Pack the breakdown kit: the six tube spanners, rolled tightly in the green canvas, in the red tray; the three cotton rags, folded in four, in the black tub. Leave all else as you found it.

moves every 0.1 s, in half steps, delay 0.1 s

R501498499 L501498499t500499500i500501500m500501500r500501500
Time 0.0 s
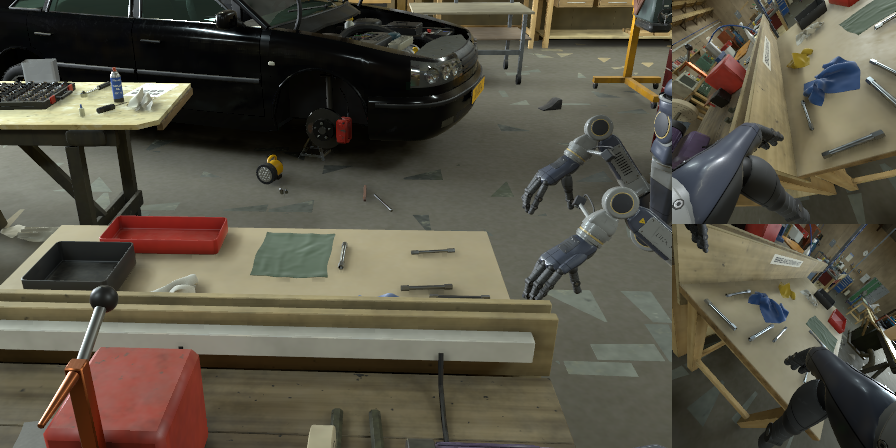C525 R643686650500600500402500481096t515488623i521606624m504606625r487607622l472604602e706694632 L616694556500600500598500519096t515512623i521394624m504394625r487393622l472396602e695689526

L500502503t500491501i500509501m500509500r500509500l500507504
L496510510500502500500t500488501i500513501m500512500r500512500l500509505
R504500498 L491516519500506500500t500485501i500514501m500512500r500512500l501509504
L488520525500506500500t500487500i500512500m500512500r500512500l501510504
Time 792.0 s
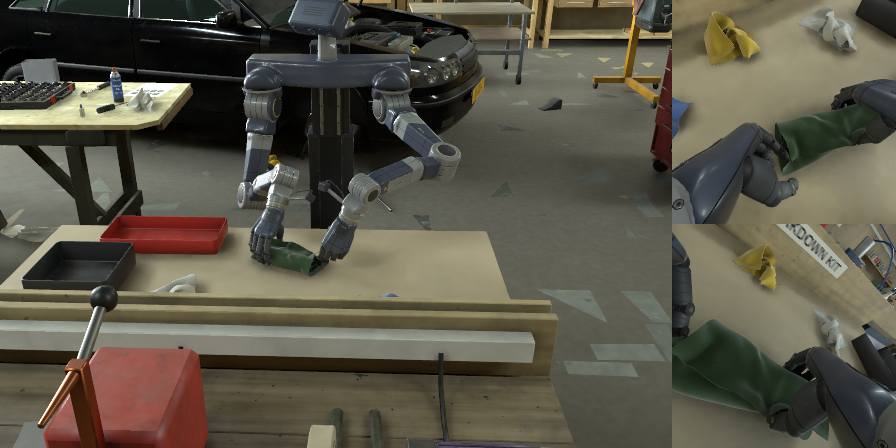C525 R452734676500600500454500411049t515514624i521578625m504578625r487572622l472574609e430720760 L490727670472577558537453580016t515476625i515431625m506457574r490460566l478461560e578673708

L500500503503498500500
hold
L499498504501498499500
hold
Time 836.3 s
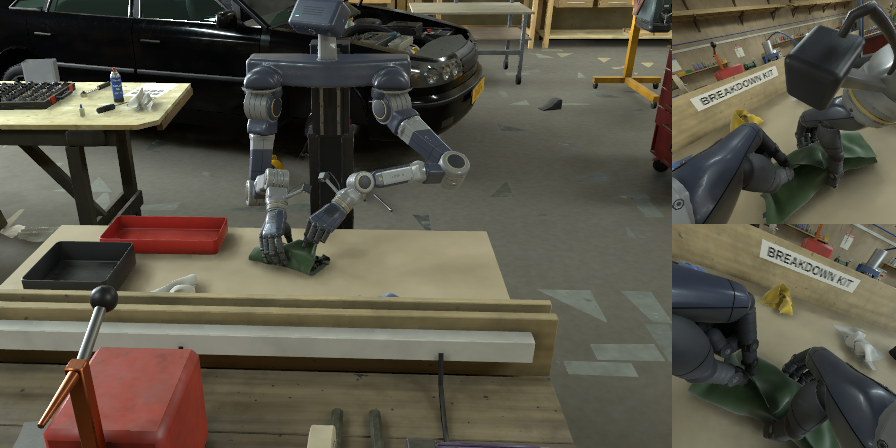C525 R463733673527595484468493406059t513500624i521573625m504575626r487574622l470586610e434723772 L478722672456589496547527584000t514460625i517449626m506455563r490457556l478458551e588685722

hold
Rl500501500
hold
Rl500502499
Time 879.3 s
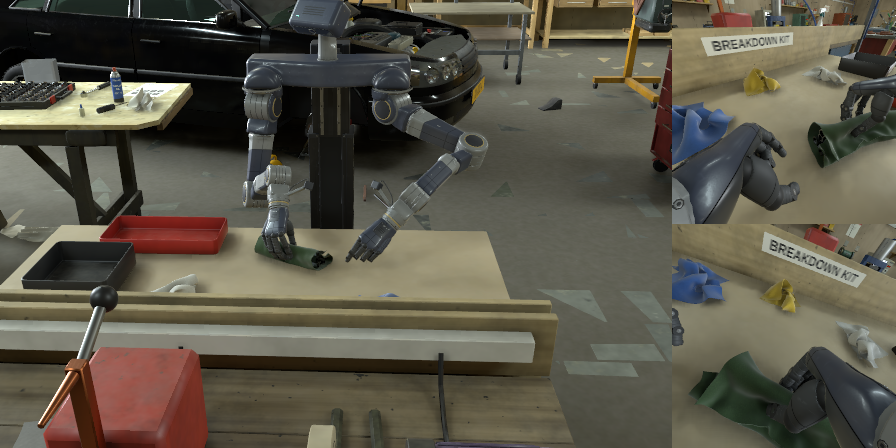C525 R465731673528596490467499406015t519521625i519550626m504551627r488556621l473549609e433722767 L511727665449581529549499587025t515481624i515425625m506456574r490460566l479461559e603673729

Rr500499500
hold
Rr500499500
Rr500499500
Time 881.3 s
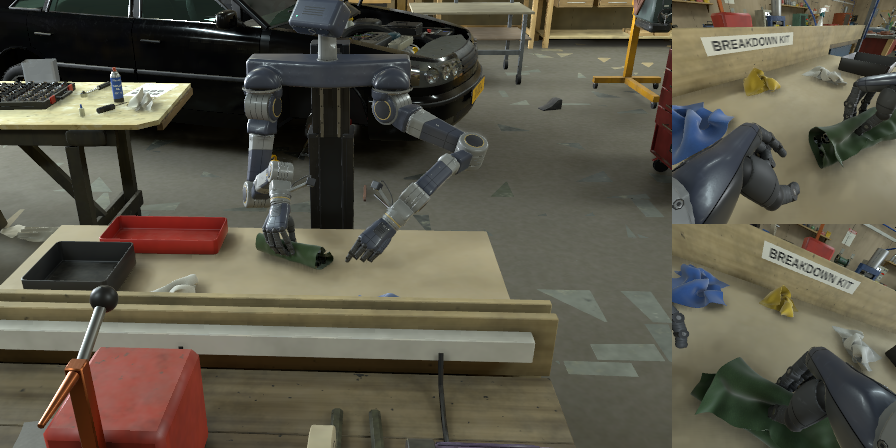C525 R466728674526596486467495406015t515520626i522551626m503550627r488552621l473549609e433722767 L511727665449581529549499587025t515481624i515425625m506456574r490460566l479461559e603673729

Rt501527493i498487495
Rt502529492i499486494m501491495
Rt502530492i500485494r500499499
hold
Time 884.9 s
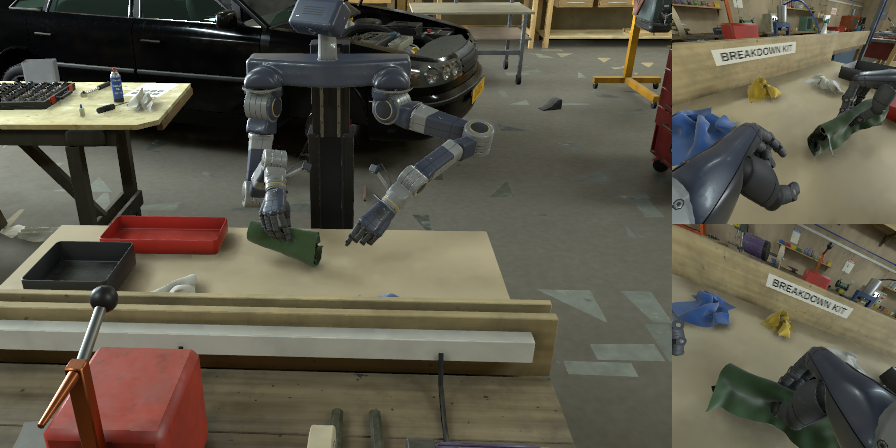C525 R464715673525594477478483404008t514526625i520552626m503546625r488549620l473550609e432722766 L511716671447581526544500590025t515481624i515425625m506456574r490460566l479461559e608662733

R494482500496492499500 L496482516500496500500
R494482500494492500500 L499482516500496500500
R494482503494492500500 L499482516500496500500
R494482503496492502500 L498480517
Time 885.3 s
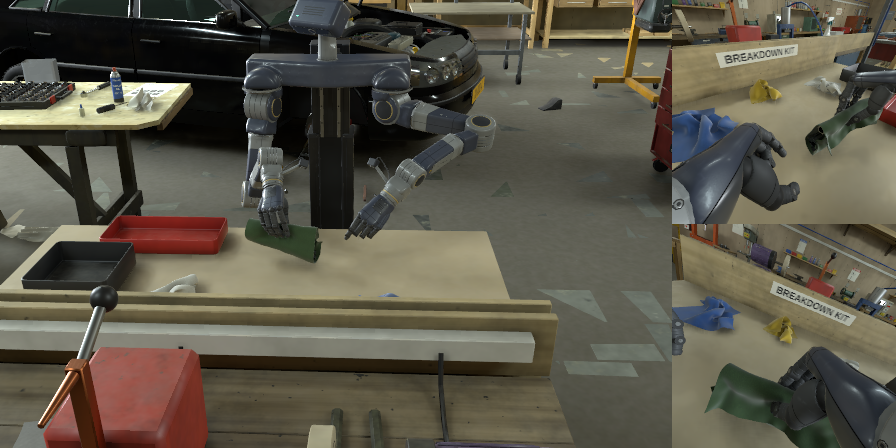C525 R463712673526593476484479403008t514526625i520552626m503546625r488549620l473550609e431721766 L510713674446581524541500591025t515481624i515425625m506456574r490460566l479461559e610658734

R496482502496492502500 L496480516500498500500
R494482500494492500500 L498482514500496500500
R494484500496492499500 L496482516500496500500
R496484502497494500500 L498484514499496499500
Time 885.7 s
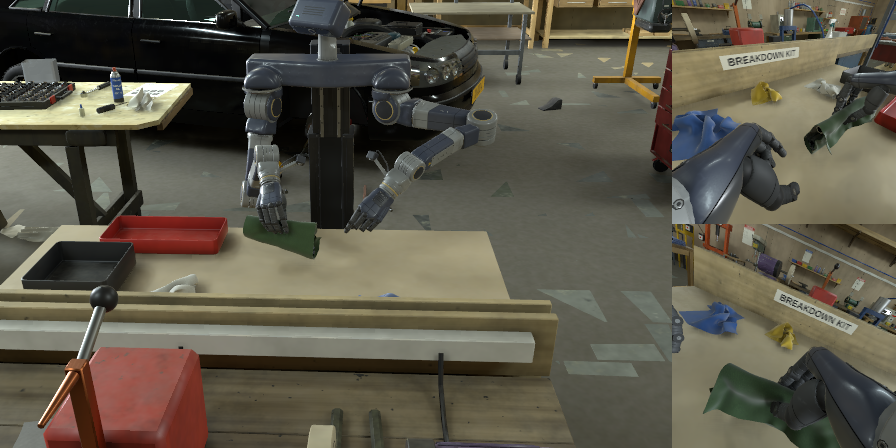C525 R462709673527593474490476403008t515526625i520552626m503546625r488549620l473550609e430721765 L510709677445581523538500592025t515481624i515425625m506456574r490460566l479461559e611654735

R496486502497496500500 L498488511e503478500
R497490503497496500500e491498498 L499490510500498500500
Re494494503
hold
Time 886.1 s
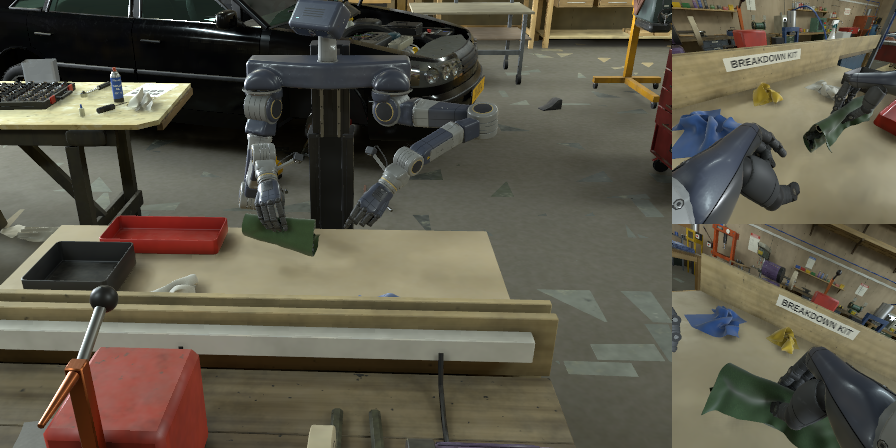C525 R462707672527592473494474404008t515526625i520552626m503546625r488549620l473550609e429721764 L510706679445581521536500593025t515481624i515425625m506456574r490460566l479461559e612649735

hold
R499496501
hold
hold
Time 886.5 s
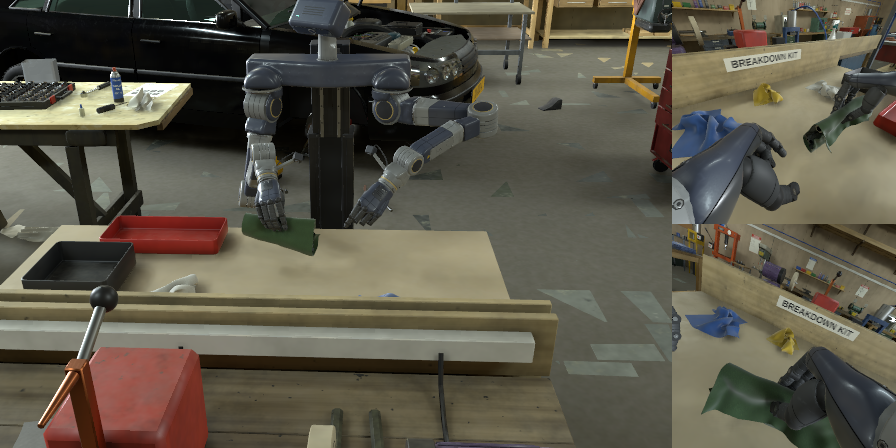C525 R462707672527592473494474404008t515526625i520552626m503546625r488549620l473550609e429721764 L510706679445581522536500593025t515481624i515425625m506456574r490460566l479461559e612649735

hold
hold
hold
R499494504
hold
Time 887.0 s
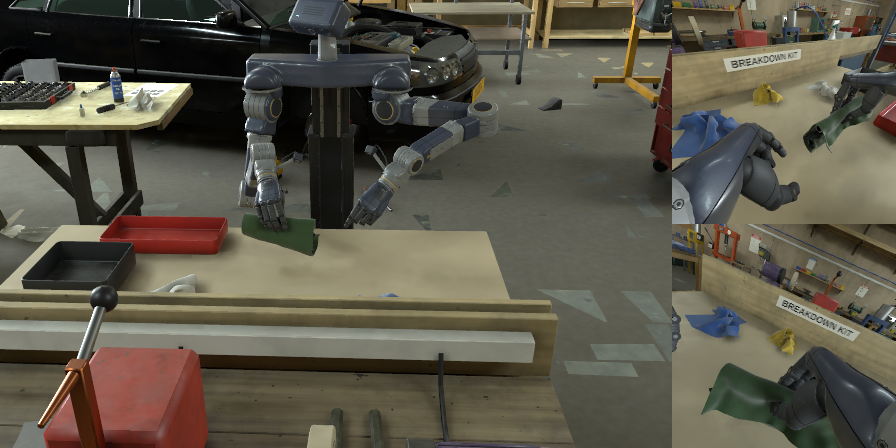C525 R462707672527592474494474404008t515526625i520552626m503546625r488549620l473550609e429721764 L510706679445581522536500593025t515481624i515425625m506456574r490460566l479461559e612649735

hold
hold
hold
R500498503
R500500503 L499502501499500501500
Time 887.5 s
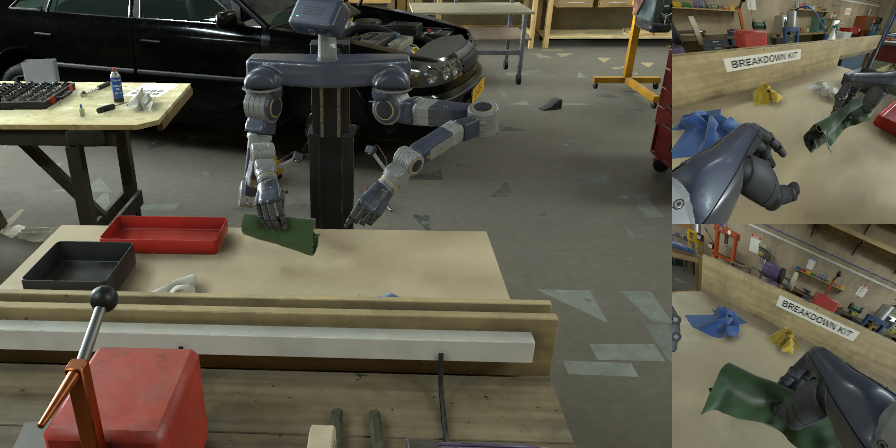C525 R462707673527592473494474404008t515526625i520552626m503546625r488549620l473550609e429721764 L510706679445581522536500593025t515481624i515425625m506456574r490460566l479461559e612649735

R500502503 L499506501
R499506501 L500508500501500501500
R497508503 L500510500501500501500
R497508503 L500512500
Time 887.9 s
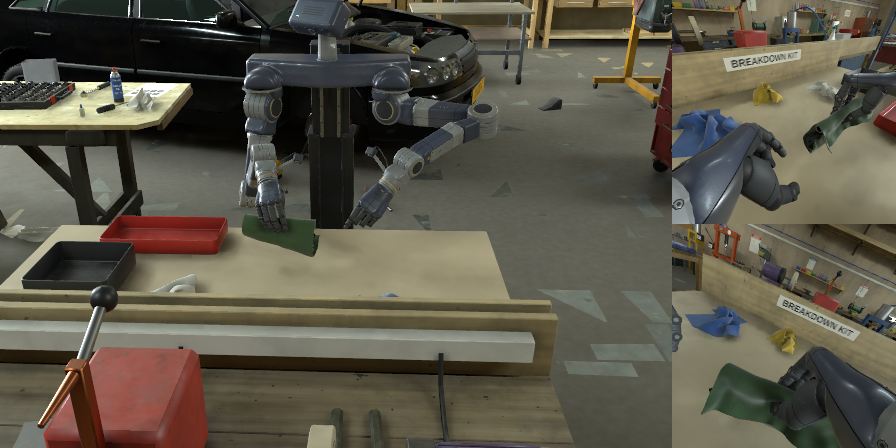C525 R462709672527592474494474404008t515526625i520552626m503546625r488549620l473550609e430721766 L510708679444580522536500593025t515481624i515425625m506456574r490460566l479461559e612652735

R499506501 L500512500499500501500
R500508503 L500512500500500503500
R500508503 L501512501
R499508501 L503512500
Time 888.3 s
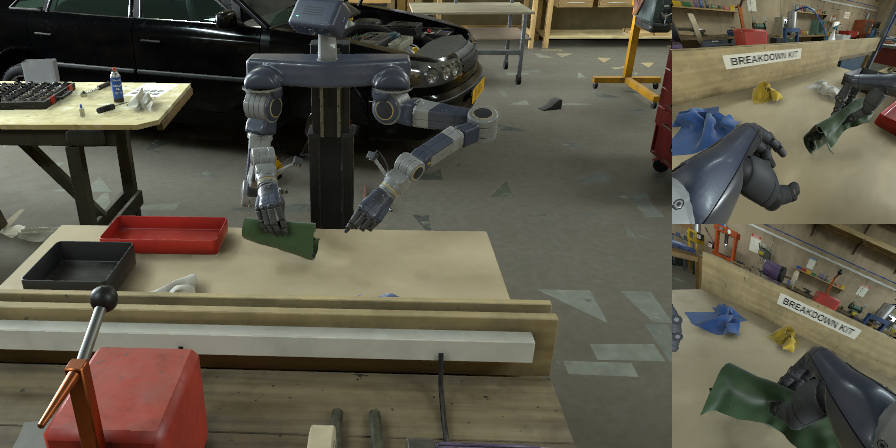C525 R462711672527592474494474404008t515526625i520552626m503546625r488549620l473550609e431722768 L510711678443579522537500593025t515481624i515425625m506456574r490460566l479461559e612655736

R497508503 L501512499501500501500
R499508504 L500510500
R500506503 L500510500499500501500
R499506501 L500512500499500501500
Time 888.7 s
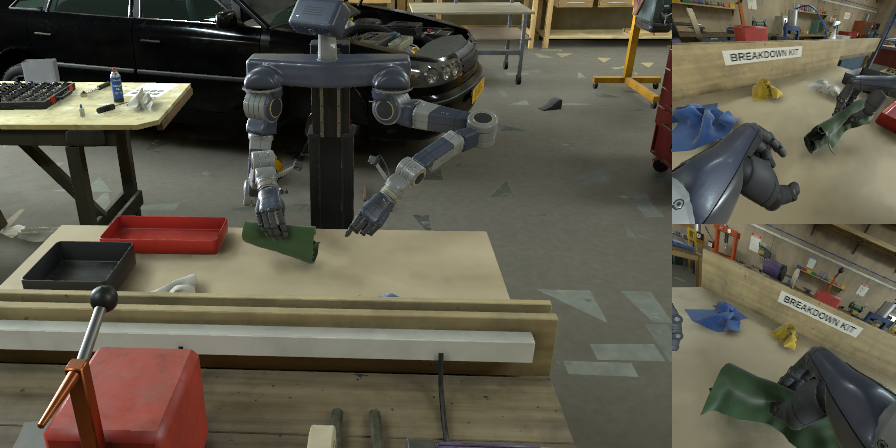C525 R462714672527592474494474404008t515526625i520552626m503546625r488549620l473550609e432722770 L510714678442579523537500593025t515481624i515425625m506456574r490460566l479461559e611659736

R499508501 L500512500500500503500
R499508501 L500510500
R500508503 L500510500
R499508504 L500512500501500501500
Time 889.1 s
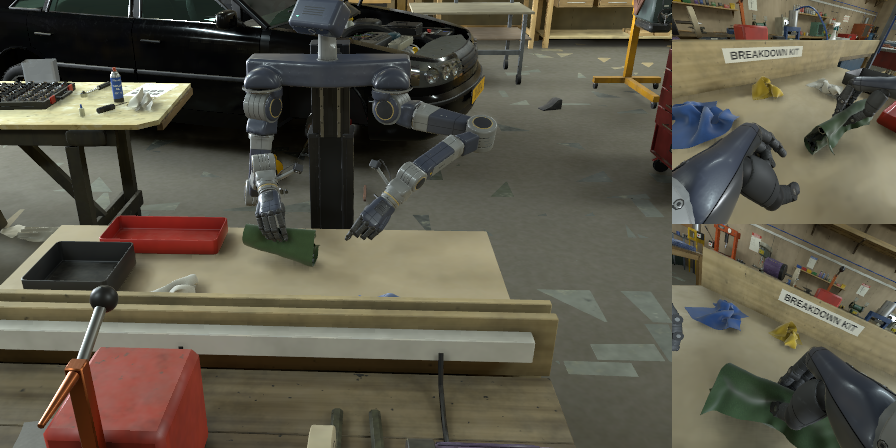C525 R462716672527592473494474404008t515526625i520552626m503546625r488549620l473550609e433723772 L510716677441578523537501593025t515481624i515425625m506456574r490460566l479461559e611662737

R497508503 L500512500
R499508501 L501510499
R500506503 L500508500499500501500
R500504503 L499506501
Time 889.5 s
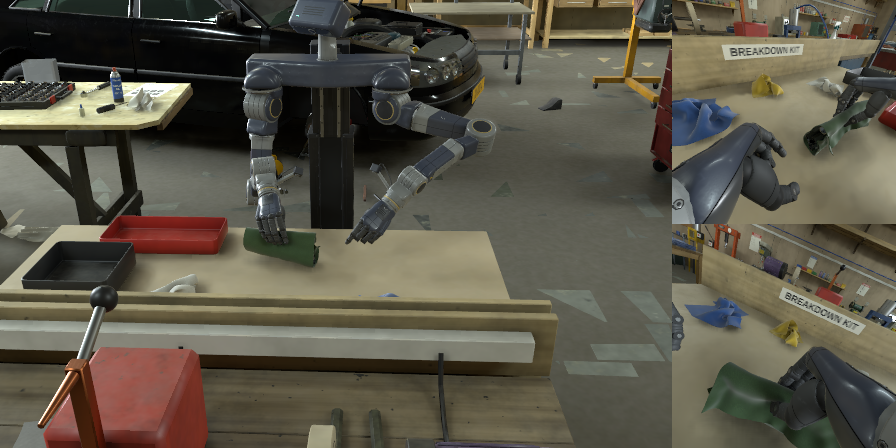C525 R462719672527592474494474404008t515526625i520552626m503546625r488549620l473550609e435723774 L511719676441577523537500593025t515481624i515425625m506456574r490460566l479461559e611665738

L501504501
R499498501 L501502501500500500500
hold
hold
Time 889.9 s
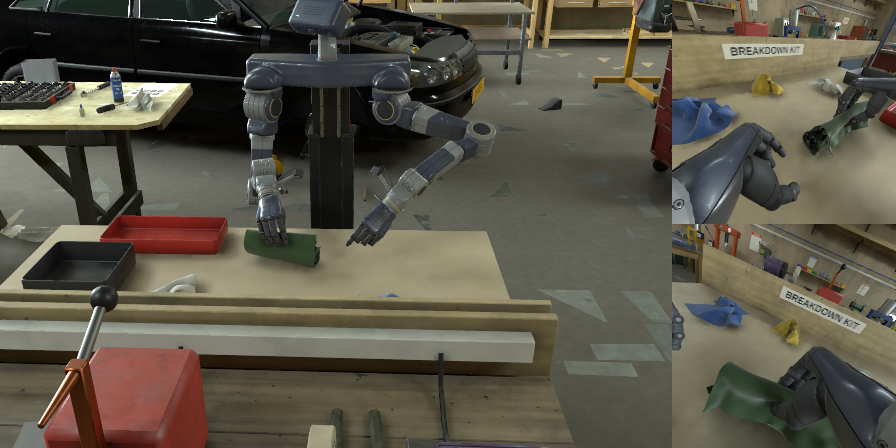C525 R462719672527592473494474404008t515526625i520552626m503546625r488549620l473550609e435723774 L511720676440577523537501593025t515481624i515425625m506456574r490460566l479461559e610667738

hold
hold
R497498503
R497502503
R500504503
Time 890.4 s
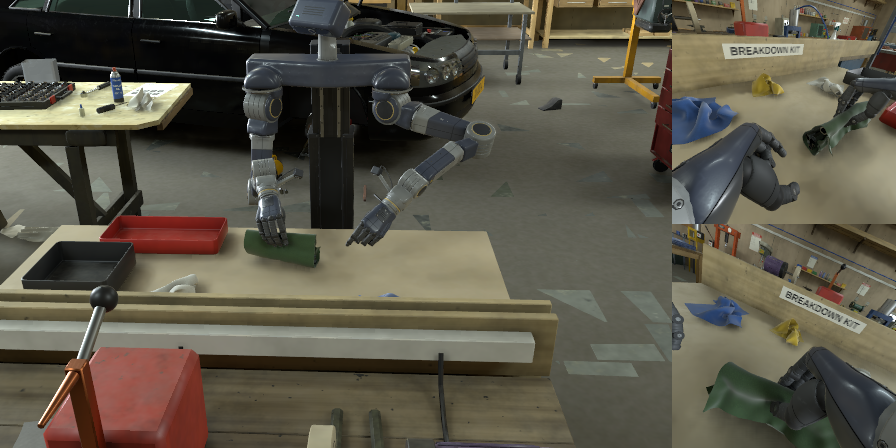C525 R462720672527592473494474404008t515526625i520552626m503545625r488549620l473550609e435723775 L511720676440577523537501593025t515481624i515425625m506456574r490460566l479461559e610666738

R500504503
R500506503
R497506503
R497504503
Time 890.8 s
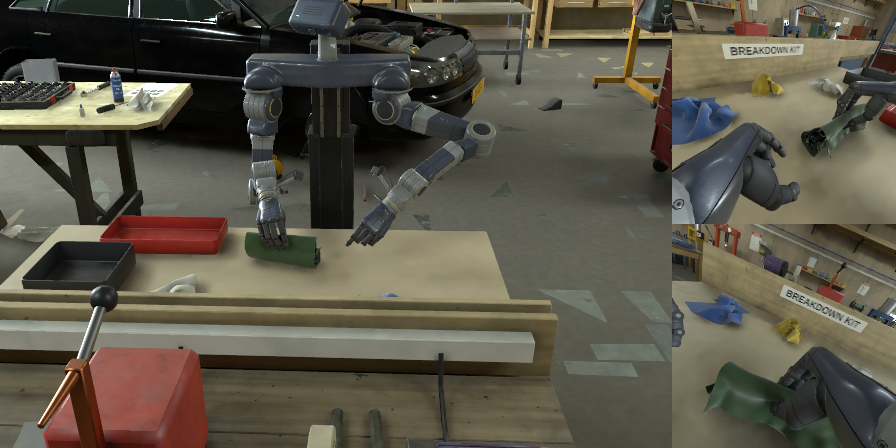C525 R462722672527592474494474404008t515526625i520552626m503545625r488549620l473550609e436723776 L511720676440577523537501593025t515481624i515425625m506456574r490460566l479461559e610666738

R499504501
hold
R500502503
hold
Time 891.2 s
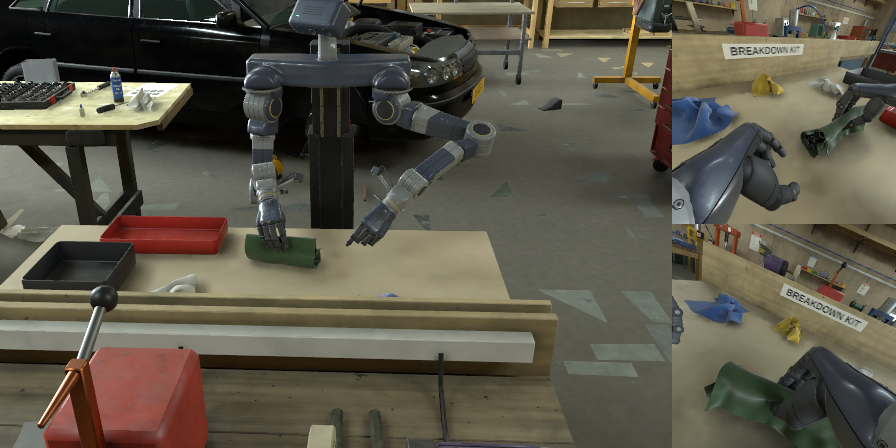C525 R462723672527592473494474404007t515526625i520552626m503545624r488549620l473550609e436723777 L511720676440577523537501593025t515481624i515425625m506456574r490460566l479461559e610666738

hold
hold
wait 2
R497498500504500498500
R497498497507502498500
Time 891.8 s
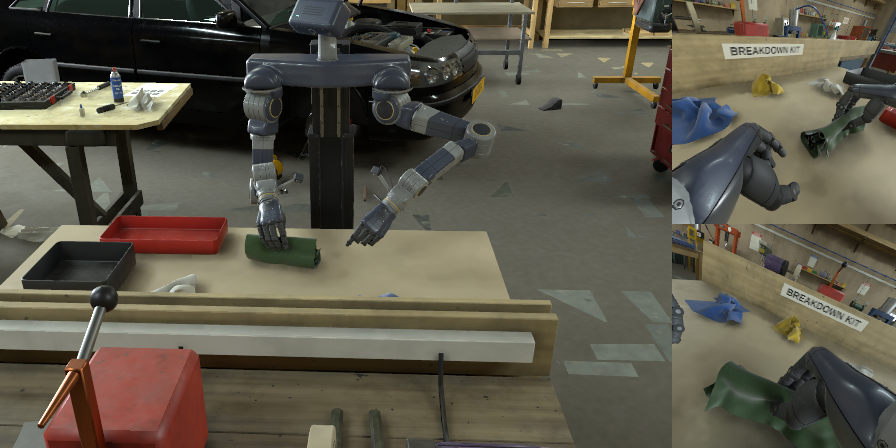C525 R462723672528593475494475403007t515526625i520552626m503545624r488549620l473550609e436723776 L511720676440577523537501593025t515481624i515425625m506456574r490460566l479461559e610667738

R497498494508502500500
R498500493510502498500
R498500493513504498500
R498498493511504500500
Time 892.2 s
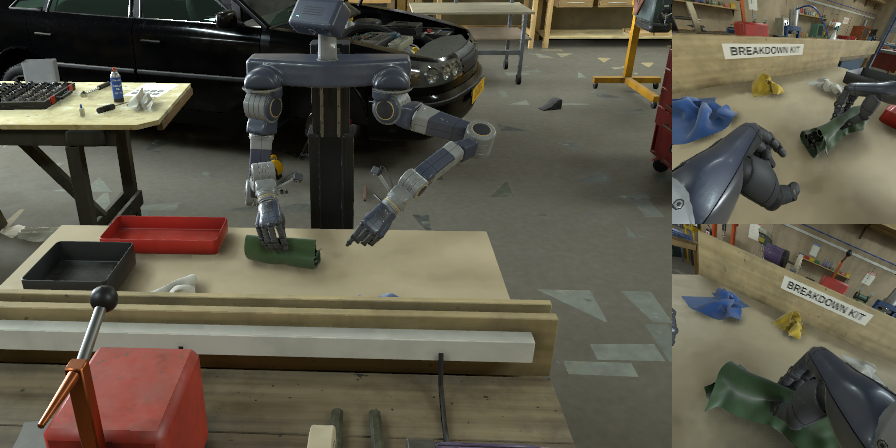C525 R461723671528594481491483402007t515526625i520552626m503545624r488549620l473550609e432722770 L511720676440577523537501593025t515481624i515425625m506456574r490460566l479461559e610667738

R498500493511504500500
R497502494513504498500
R497502494513504498500
R497502492510504498500
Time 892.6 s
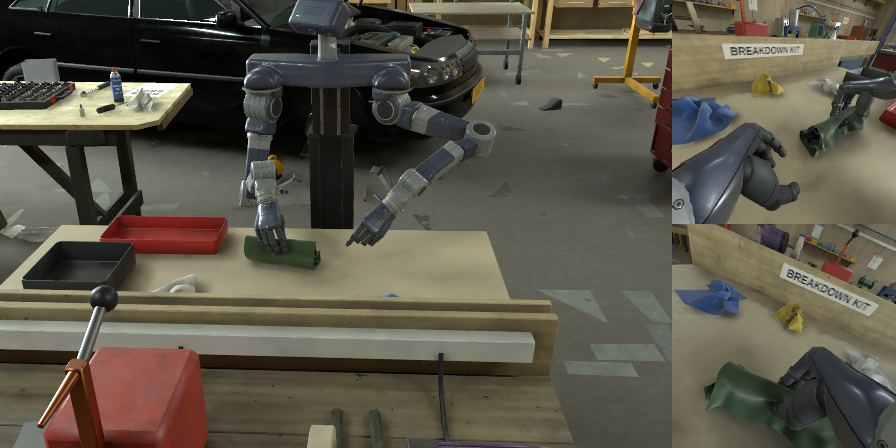C525 R461724669529595489488492401007t515526625i520552626m503545624r488549620l473550609e429721763 L511720676440577523537501593025t515481624i515425625m506456574r490460566l479461559e610666738

R497502492510504498500
R497502494511504500500
R497502494513504498500
R498502493511504497500
